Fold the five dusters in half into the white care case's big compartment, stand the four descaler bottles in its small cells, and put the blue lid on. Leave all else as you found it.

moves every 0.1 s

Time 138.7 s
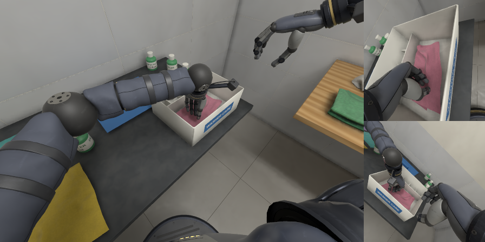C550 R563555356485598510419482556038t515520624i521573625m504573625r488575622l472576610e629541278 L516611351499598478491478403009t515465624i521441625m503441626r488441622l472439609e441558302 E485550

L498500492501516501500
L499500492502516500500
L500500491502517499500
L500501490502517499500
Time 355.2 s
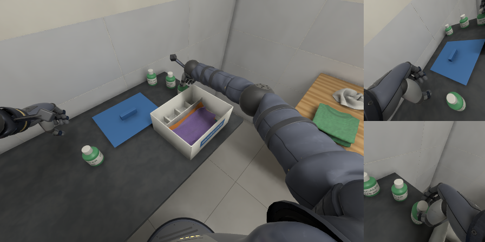C550 R501627428463591520545498589034t515523624i521571625m504572625r487571622l473574609e553573329 L399598325497599513520514403028t515475624i521432625m504432626r488431622l472429609e361554227 E485550

Ri500496500m500496500r500495500
Ri500495500m500495500r500495500l500495500
Rt500499500i500494500m500495500r500495500l500495500
Ri500495500m500495500r500495500l500495500
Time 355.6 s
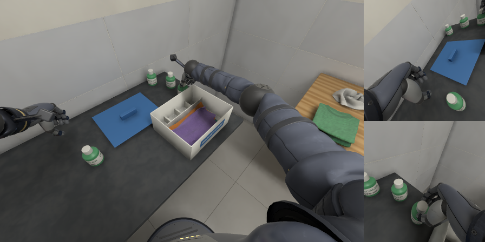C550 R502627428463591520545498589031t515521625i521567626m504567625r487565622l472567609e553573329 L399598325497599513520514403028t515475624i521432625m504432626r488431622l472429609e361554227 E485550

Ri500500499m500495500r500495500l500494500
Ri500501500m500495500r500495500l500494500
Ri500502500m500495500r500495500l500494500
Rt500507499i500497500m500499499r500498500l500499500
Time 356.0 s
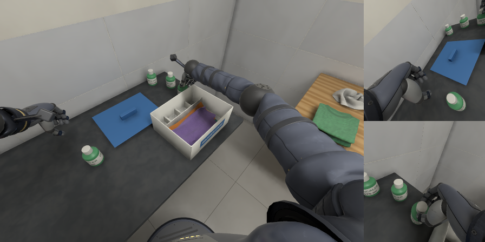C550 R502627428463591520545498589029t515520624i521566625m504563626r487560622l472561609e553573329 L399598325497599513520514403028t515475624i521432625m504432626r488431622l472429609e361554227 E485550

Rt501512498i500493499m500499499
Rr500501500
Rm500496498
Rt501511498i499494498
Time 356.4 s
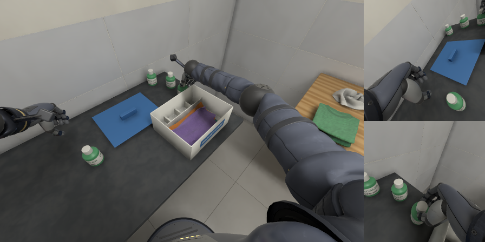C550 R501627428463591520545498589026t515523624i521565626m504563626r487559622l472561609e553573329 L399598325497599513520514403028t515475624i521432625m504432626r488431622l472429609e361554227 E485550

Rt501513497i499492497m500495498
hold
Rt501515497i500491498m500494499r500498500l500498500
hold
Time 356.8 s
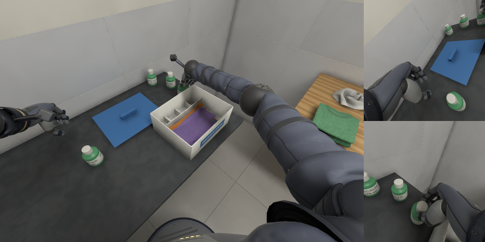C550 R501627428463591520545498589025t515524624i521564625m504562625r487559622l472560609e553573329 L399598325497599513520514403028t515475624i521432625m504432626r488431622l472429609e361554227 E485550

hold
hold
hold
R501500500
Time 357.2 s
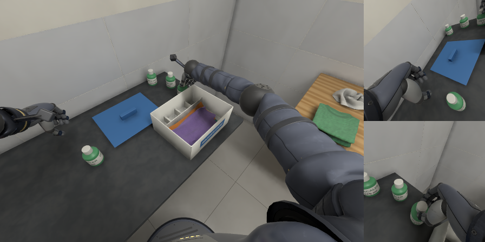C550 R501627428463591520545498589025t515523624i521564626m503562626r487557622l472559609e553573329 L399598325497599513520514403028t515475624i521432625m504432626r488431622l472429609e361554227 E485550

hold
hold
R501495500500501500500
R501490500500503500500e502491502
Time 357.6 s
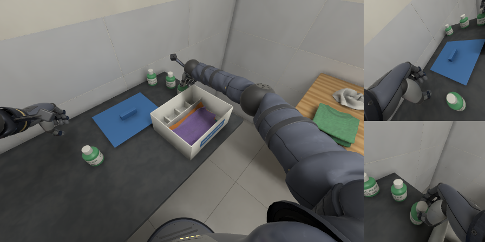C550 R502626427464591521546498589025t515524624i521564626m503562626r487557622l472559609e554572329 L399598325497599513520514403028t515475624i521432625m504432626r488431622l472429609e361554227 E485550

R500482500500505501500t501516496i499490497m501495497
R499476499500506500500t501518496i499489497m501494497
R499471498500509500500t501520495i499488496m501493497
R499468498500512500500
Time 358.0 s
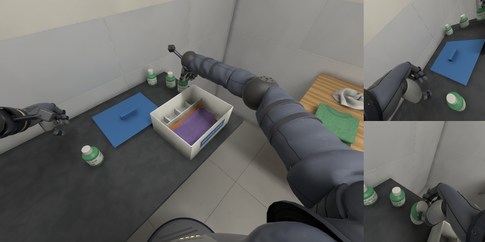C550 R502616427466591525556498583024t514524624i521564626m504562625r487557622l472559609e554567330 L399598325497599513520514403028t515475624i521432625m504432626r488431622l472429609e361554227 E485550

R500471497500514500500
R500473498500514500500t502520495i499488496
R500477498500514500500
R500478497500514500500
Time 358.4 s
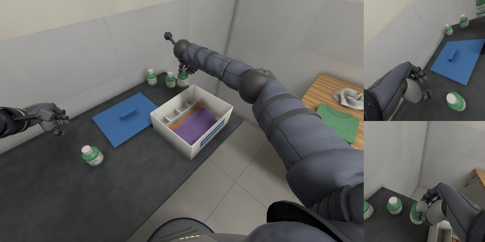C550 R502606427472591531572498570024t514524624i521564626m504562626r487557622l472559609e550562331 L399598325497599513520514403028t515475624i521432625m504432626r488431622l472429609e361554227 E485550

R501481496500514500500
R501481495500514500500
R503483492500514499500
R504483490500513499500
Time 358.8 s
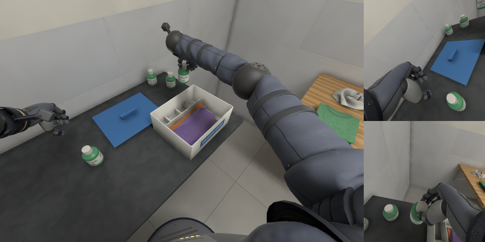C550 R503598424479591537584498553024t514524624i521564626m504562626r487557622l472559609e545558331 L399598325497599513520514403028t515475624i521432625m504432626r488431622l472429609e361554227 E485550

R505486488500514500500
R506488487500514500500e495491501
R506491486500514500500
R507494486500514500500
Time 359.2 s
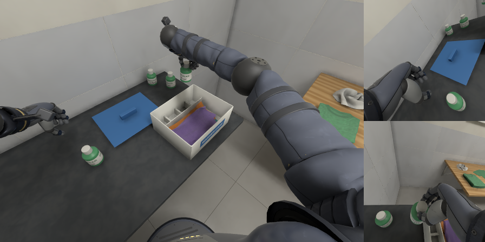C550 R506593419487591540594498535024t514524624i521564626m504562626r487557622l472559609e543555331 L399598325497599513520514403028t515475624i521432625m504432626r488431622l472429609e361554227 E485550

R507497485499514500500
R509498484499514500500
R510499483500514500500
R511500482500514500500
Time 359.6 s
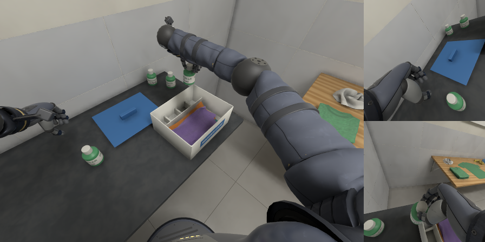C550 R510593412495591542599498515024t514524624i521564626m504562626r487557622l472559609e543555331 L399598325497599513520514403028t515475624i521432625m504432626r488431622l472429609e361554227 E485550

R511500481500513500500
R511500482500513500500
R510501484499512500500
R507503487499510500500
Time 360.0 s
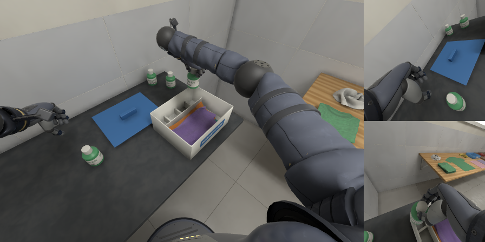C550 R515594405503591542600498497024t514524624i521564626m504562626r487557622l472559609e545556331 L399598325497599513520514403028t515475624i521432625m504432626r488431622l472429609e361554227 E485550

R505506491500508500500
R503507494500505500500
R502505497
hold
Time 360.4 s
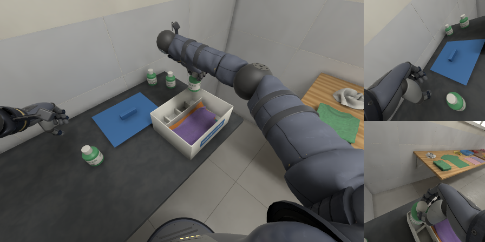C550 R516596403505591541600498491024t514524624i521564626m504562626r487557622l472559609e546558331 L399598325497599513520514403028t515475624i521432625m504432626r488431622l472429609e361554227 E485550

hold
hold
R499501498
R499503497500500499500
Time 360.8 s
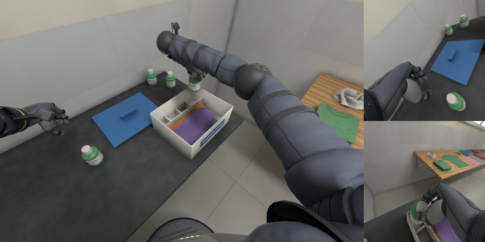C550 R516597403505591541600498491024t514524624i521564626m504562626r487557622l472559609e546559331 L399598325497599513520514403028t515475624i521432625m504432626r488431622l472429609e361554227 E485550

R500508498e499502500
R500511499e499503500
R501514499t503520495i500487496e502506499
R501515499e500507500
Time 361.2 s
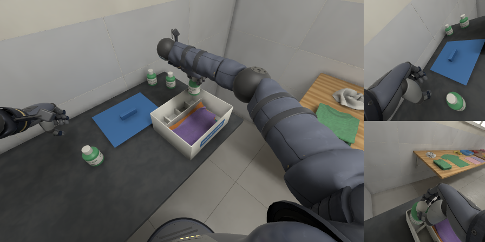C550 R516602402506591541600497491024t515524624i521564626m504562626r487557622l472559609e546561331 L399599325497599513520514403028t515475624i521432625m504432626r488431622l472429609e361554227 E485550

R500515500
R500513500
R500510499
R500508499
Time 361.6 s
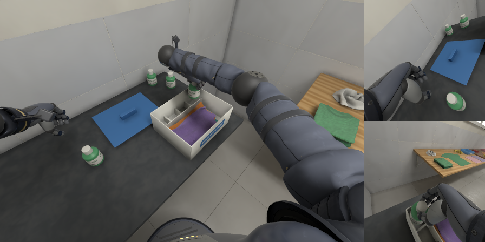C550 R516608402506591541600497491024t515524624i522564626m504562626r487557622l472559609e545564331 L399598325497599513520514403028t515475624i521432625m504432626r488431622l472429609e361554227 E485550

hold
hold
hold
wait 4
R500500500
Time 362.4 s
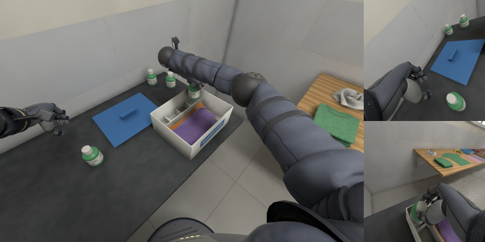C550 R516609402506591541600497491024t515524624i522564626m504562626r487557622l472559609e545564330 L399598325497599513520514403028t515475624i521432625m504432626r488431622l472429609e361554227 E485550

R501502500
R501504499
R501505499500500501500
R500505500
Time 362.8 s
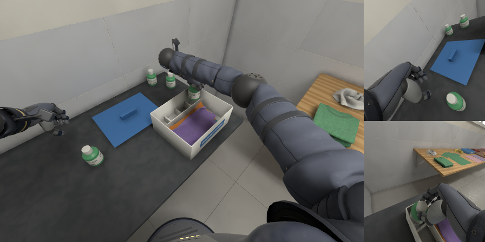C550 R516610402506591541600498491024t515524624i522564626m504562625r487557622l472559609e546565330 L399598325497599513520514403028t515475624i521432625m504432626r488431622l472429609e361554227 E485550

R500506500
R500506499
R500505499
R500504500
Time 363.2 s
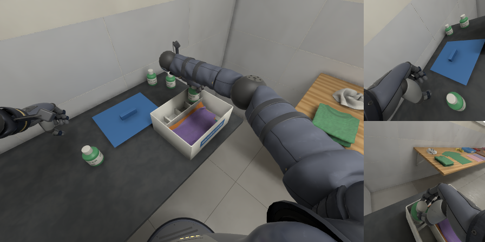C550 R516613402505591541600498491024t515524624i522564626m504562625r487557622l472559609e545567330 L399598325497599513520514403028t515475624i521432625m504432626r488431622l472429609e361554227 E485550

R500505500
R500505499
R500505499
R500505500
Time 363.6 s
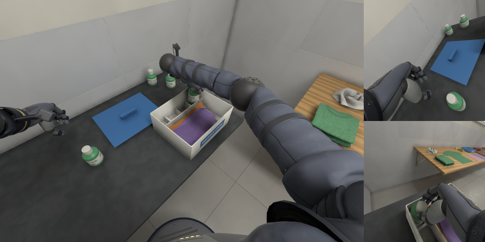C550 R516615402505591541600498491024t515524624i522564626m504562625r487557622l472559609e545568330 L399598325497599513520514403028t515475624i521432625m504432626r488431622l472429609e361554227 E485550

R500505500
R500505499
R500505499
R500505500t504520495m500494498
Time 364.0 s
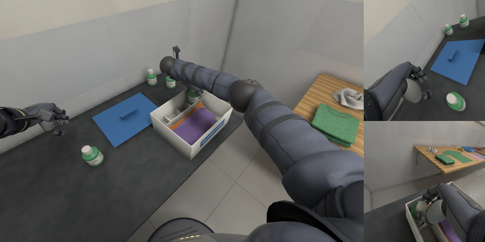C550 R516618402505591541600498491024t515524624i522564626m504562625r487557622l472559609e545569330 L399598325497599513520514403028t515475624i521432625m504432626r488431622l472429609e361554227 E485550

R500504500
R500504500
R500505499
R500505499
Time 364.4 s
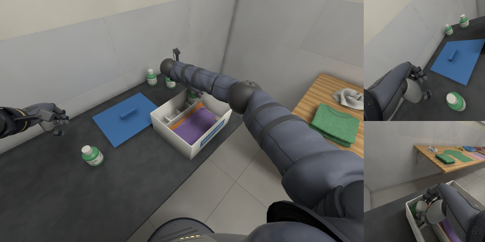C550 R516620403505591541600498491024t516524625i522564626m504562626r487557622l472559609e544570329 L399598325497599513520514403028t515475624i521432625m504432626r488431622l472429609e361554227 E485550

R500505499t501520494i498486495
R500505500
R500505500
R500505500
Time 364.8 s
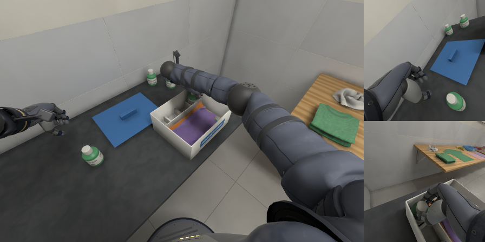C550 R516623403505591541600498491024t516524624i521564626m504562626r487557622l472559609e543572329 L399598325497599513520514403028t515475624i521432625m504432626r488431622l472429609e361554227 E485550

R500505499
R500505499
R500504500
R501503500
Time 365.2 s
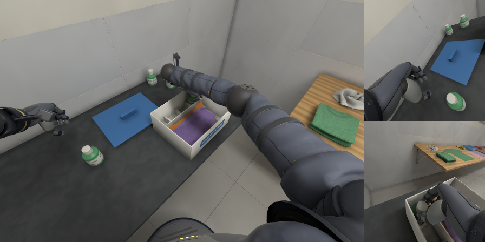C550 R516625402505591541600498491024t516524624i520564626m504562626r487557622l472559609e543573328 L399598325497599513520514403028t515475624i521432625m504432626r488431622l472429609e361554227 E485550

R500502499
R500501499
hold
Rt500520495m501495498
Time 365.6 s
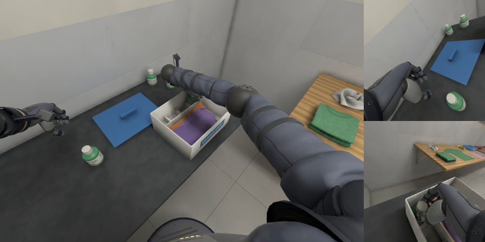C550 R516626403505591541600498491024t516524624i520564626m504562626r487557622l472559609e543573329 L399598325497599513520514403028t515475624i521432625m504432626r488431622l472429609e361554227 E485550

hold
R501501500t500517496i500488496
Rt500507499i500495499m500498500
Rt501500500i500501500m499500500
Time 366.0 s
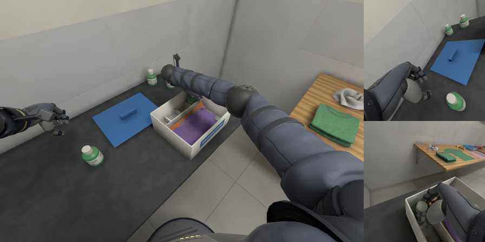C550 R516626403505591541600498491025t515523624i521564626m504562625r487557622l472559609e543573328 L399598325497599513520514403028t515475624i521432625m504432626r488431622l472429609e361554227 E485550

R500500500t501499500i499502500m500502500r500502500l500502500
Rt500498500i499504500m500504500r500504500l500504500
Rt500497500i500504500m500505500r500505500l500505500
Rt499494500i500508500m500511500r500514500l499512500
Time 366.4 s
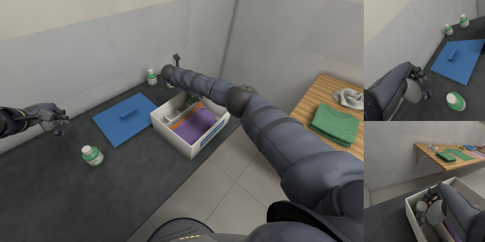C550 R516626403505591541600498491031t516520625i520568626m504565626r487560622l472562609e543573328 L399598325497599513520514403028t515475624i521432625m504432626r488431622l472429609e361554227 E485550

Rt499496500m500509500l499513500
Rt499500500i500504500r500510500l501510500
Rt500503500r500505500l501506500
hold
hold
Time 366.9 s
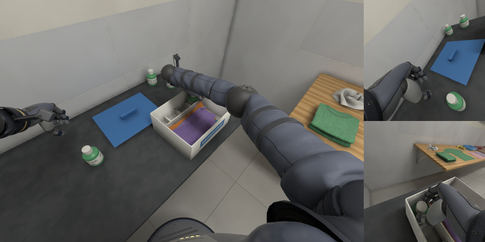C550 R516626403505591541600498491040t515520625i520574626m504574626r487574622l472576610e543573328 L399598325497599513520514403028t515475624i521432625m504432626r488431622l472429609e361554227 E485550

hold
R500497500
R500493500
R500488500e502491503
R500485500
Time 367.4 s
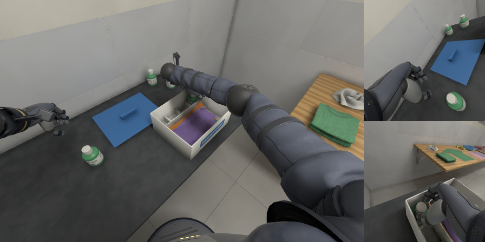C550 R516624402505591541600498491039t515520625i520574626m504574626r487574622l472576610e543572329 L399598325497599513520514403028t515475624i521432625m504432626r488431622l472429609e361554227 E485550

R501481500
R500481499
R500486500
R500494500
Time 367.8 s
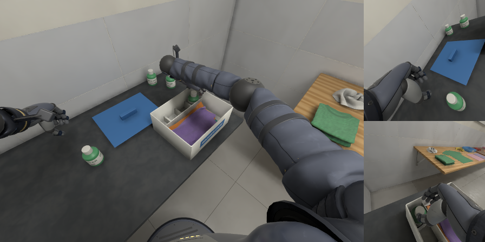C550 R516616403505591541600498491039t515520625i520574626m504574626r487574622l472576610e545568330 L399598325497599513520514403028t515475624i521432625m504432626r488431622l472429609e361554227 E485550

hold
hold
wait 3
R500501500
hold
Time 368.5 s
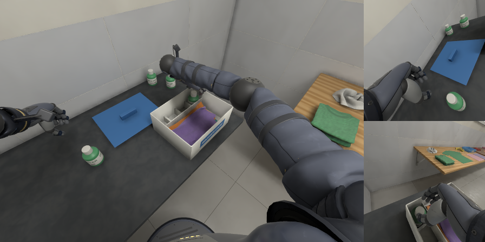C550 R516616403505591541600498491039t515520625i520574626m504574626r487574622l472576610e545568330 L399598325497599513520514403028t515475624i521432625m504432626r488431622l472429609e361554227 E485550

hold
hold
R499496498500498500500
R498492497500495500500t500499500i501501500m500501500r500501500l500501500
R497486495501492500500
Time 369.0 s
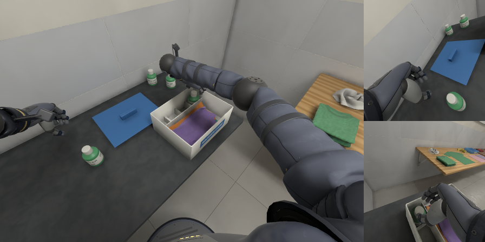C550 R515615402504591542600498494040t515520625i521574626m504574626r487574622l472576610e547568330 L399598325497599513520514403028t515475624i521432625m504432626r488431622l472429609e361554227 E485550

R495483493501490500500t500497500i500503500m500502500r500503500l500503500
R492483490500486500500
R489485488500484500500t500497500i500503500m500502500r500503500l500503500
R486490486500483500500e519494500
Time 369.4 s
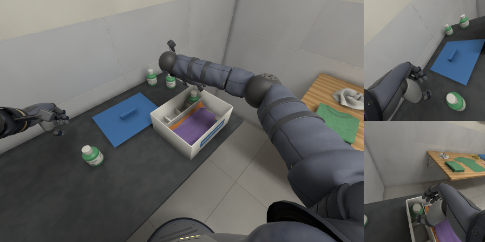C550 R511607397495590542599498516045t515517625i521577626m504577626r487578622l472580610e555566331 L399598325498599513520514403028t515475624i521432625m504432626r488431622l472429609e361554227 E485550

R483493484500482500500t500497500i500502500m500503500r500502500l500502500
R481495482499482501500t500498500
R479496481499483501500t500498500i500502500m500503500r500502500l500502499
R476497480500483501500
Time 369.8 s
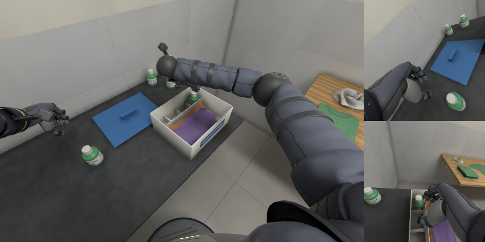C550 R502605389483591539591499541050t515514625i521579626m504580626r487580622l472582609e560564330 L399598325497599513520514403028t515475624i521432625m504432626r488431622l472429609e361554227 E485550

R475497479500483500500t500498500i500502500r500502500l500502500
R475498478499483500500e503497500
R475499479499483501500e503497500
R476499480500482501500e502498500
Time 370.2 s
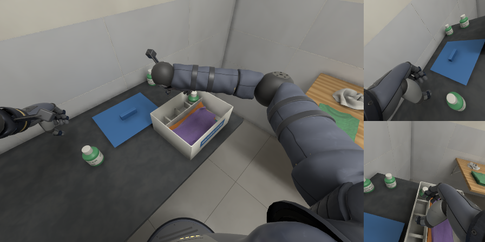C550 R492605381475591534580500560053t515513625i521580626m504581626r487581622l472583609e562564330 L399598325497599513520514403028t515475624i521432625m504432626r488431622l472429609e361554227 E485550

R477499480500482500500
R477499480500483500500
R477500481500483501500
R478501481500482501500
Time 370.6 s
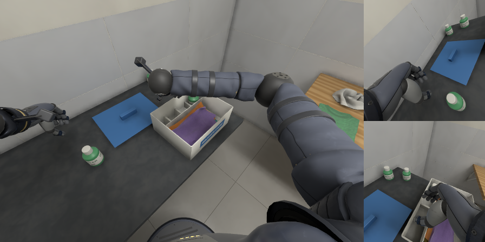C550 R481605372466590525559500581053t515513625i521581626m504581626r487581622l472583610e562564330 L399599325497599513520514403028t515475624i521432625m504432626r488431622l472429609e361554227 E485550

R479502481499482500500
R479502481499483500500e498497501
R479502481500483500500
R479502482500483500500
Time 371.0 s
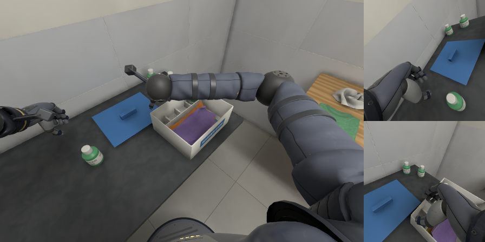C550 R471605363461591516537500593053t515513625i521581626m504581626r487581622l472583610e562563330 L399598325497599513520514403028t515475624i521432625m504432626r488431622l472429609e361554227 E485550

R479503482500483500500
R479504481500482500500
R480505482500483500500
R482504484500485501500
